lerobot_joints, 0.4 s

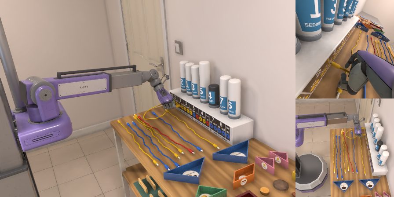R joints -12 80 188 -33 -76 117, 761 52 37, 28 12 -95, -2 -99 -13, 5, tips 17 31 104, 18 65 105, 6 36 87, -8 31 78, -18 32 70. Torso joints 707. Base. Camera -2 -1341 767, 37 85 -38, 89 -44 -11
{"j1.pos": -12.2, "j2.pos": 79.9, "j3.pos": 188.0, "j4.pos": -33.3, "j5.pos": -75.9, "j6.pos": 117.0, "grip.pos": 5, "thumb_x.pos": 17.4, "thumb_y.pos": 30.6, "thumb_z.pos": 104.2, "index_x.pos": 18.0, "index_y.pos": 64.8, "index_z.pos": 104.8, "middle_x.pos": 6.3, "middle_y.pos": 35.9, "middle_z.pos": 86.8, "ring_x.pos": -8.4, "ring_y.pos": 31.2, "ring_z.pos": 77.8, "little_x.pos": -18.5, "little_y.pos": 32.3, "little_z.pos": 70.2, "t1.pos": 706.8, "forward.pos": 0.0, "left.pos": 0.0, "turn_left.pos": 0.0}

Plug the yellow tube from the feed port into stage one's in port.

{"j1.pos": -11.3, "j2.pos": 80.4, "j3.pos": 223.8, "j4.pos": -31.4, "j5.pos": -80.4, "j6.pos": 112.0, "grip.pos": 0, "thumb_x.pos": 17.4, "thumb_y.pos": 35.6, "thumb_z.pos": 104.1, "index_x.pos": 19.0, "index_y.pos": 59.8, "index_z.pos": 103.8, "middle_x.pos": 6.2, "middle_y.pos": 36.1, "middle_z.pos": 87.1, "ring_x.pos": -8.4, "ring_y.pos": 31.1, "ring_z.pos": 77.7, "little_x.pos": -17.7, "little_y.pos": 31.9, "little_z.pos": 69.8, "t1.pos": 706.8, "forward.pos": 0.1, "left.pos": 0.0, "turn_left.pos": 0.0}
